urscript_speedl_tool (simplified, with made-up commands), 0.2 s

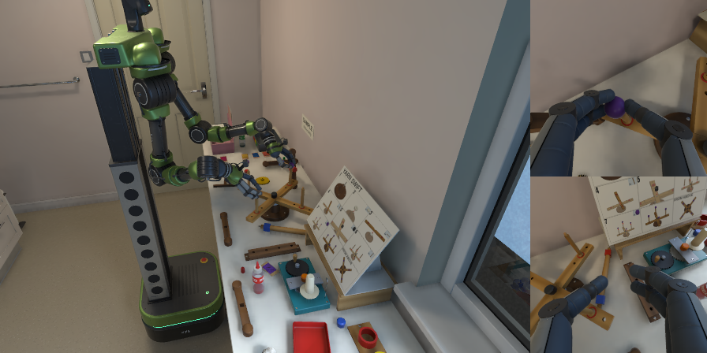R -43 724 1102, 76 64 -6, -8 1 -100, 27, tips 0 -22 145, 12 22 147, -12 22 146. L 115 794 1443, 69 72 -5, -29 21 -93, 14, tips 0 14 143, 12 -13 146, -12 -21 147. Base. Camera 996, -1 51 86, 100 2 0

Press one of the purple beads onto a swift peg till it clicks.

right: speedl(in_tool([0.000, 0.000, 0.000, 0.00, 0.00, 0.00]), a=5)
right: rq_move(200)
right: set_thumb([0.000, 0.000, 0.000])
right: set_index([0.000, 0.000, 0.000])
right: set_middle([0.000, 0.000, 0.000])
left: speedl(in_tool([0.005, 0.020, -0.048, 0.10, -0.03, 0.09]), a=5)
left: rq_move(254)
left: set_thumb([0.000, 0.047, 0.032])
left: set_index([0.000, -0.036, 0.022])
left: set_middle([0.000, -0.046, 0.022])
set_base([0.000, 0.000, 0.00])
